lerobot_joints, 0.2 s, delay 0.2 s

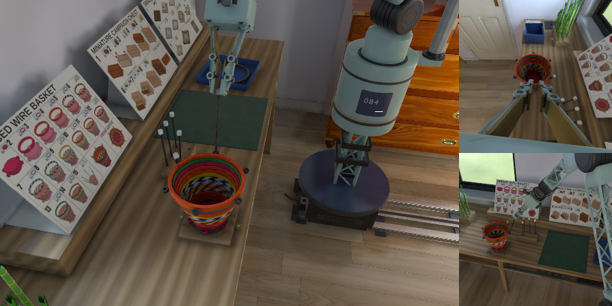R joints 50 27 109 64 32 -95, 688 -539 361, 63 -3 -77, -11 -99 -6, 13. Torso joints 162. Base. Camera 1506 -341 859, -74 -15 -66, -20 98 0
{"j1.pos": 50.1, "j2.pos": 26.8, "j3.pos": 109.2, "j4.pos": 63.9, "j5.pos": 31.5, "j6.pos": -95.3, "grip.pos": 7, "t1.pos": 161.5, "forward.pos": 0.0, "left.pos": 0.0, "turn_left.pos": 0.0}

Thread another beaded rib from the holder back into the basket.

{"j1.pos": 49.3, "j2.pos": 29.2, "j3.pos": 109.8, "j4.pos": 68.8, "j5.pos": 29.8, "j6.pos": -100.3, "grip.pos": 0, "t1.pos": 161.5, "forward.pos": 0.0, "left.pos": 0.0, "turn_left.pos": 0.0}
